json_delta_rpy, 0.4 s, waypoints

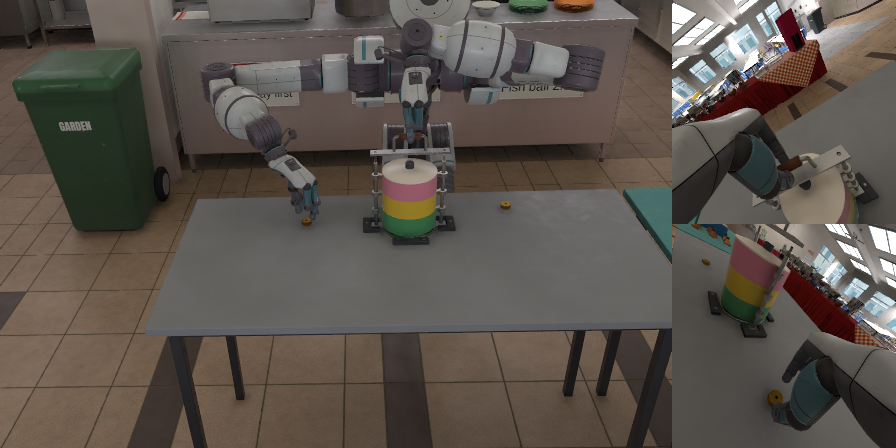R 636 -376 47, 5 6 -100, 71 70 8, 22, tips 21 29 153, 22 88 155, 9 54 93. L 652 -81 286, 5 0 -100, -100 -4 -5, 4, tips 21 -40 153, 24 -73 154, 9 -55 79. Camera 2251 -185 1001, -85 -6 -53, -4 100 -4

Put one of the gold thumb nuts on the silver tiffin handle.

{"right": {"position": {"x": 0.0, "y": -0.2, "z": -7.0}, "rotation": {"roll": -0.1, "pitch": 0.0, "yaw": 0.1}, "grip": 0.18, "thumb": {"thumb_x": 0.2, "thumb_y": 0.5, "thumb_z": 0.0}, "index": {"index_x": -0.1, "index_y": -0.1, "index_z": 0.0}, "middle": {"middle_x": 0.0, "middle_y": 0.1, "middle_z": 0.2}}, "left": {"position": {"x": 0.0, "y": 0.4, "z": 0.5}, "grip": 0.00, "thumb": {"thumb_x": 2.0, "thumb_y": -10.0, "thumb_z": -2.0}, "index": {"index_x": 1.6, "index_y": 9.1, "index_z": -2.6}, "middle": {"middle_x": 0.0, "middle_y": 0.0, "middle_z": -0.1}}}
